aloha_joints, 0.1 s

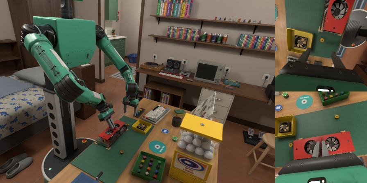R joints 67 17 -128 106 -164 74 124, 457 -55 86, 57 -1 -82, -1 -100 0, 7. L joints 30 28 -58 99 39 -91 146, 488 127 112, 1 -1 -100, -100 -2 -1, 74. Torso joints 846. Camera 963 -807 773, -38 83 -41, 89 45 8
[0.521, 0.491, -1.020, 1.732, 0.686, -1.595, 2.545, 0.67, 1.163, 0.290, -2.240, 1.843, -2.859, 1.290, 2.157, 0.06, 0.846]

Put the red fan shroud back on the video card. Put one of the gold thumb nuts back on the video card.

[0.521, 0.491, -1.020, 1.730, 0.686, -1.594, 2.544, 0.67, 1.163, 0.283, -2.257, 1.830, -2.864, 1.278, 2.172, 0.00, 0.847]
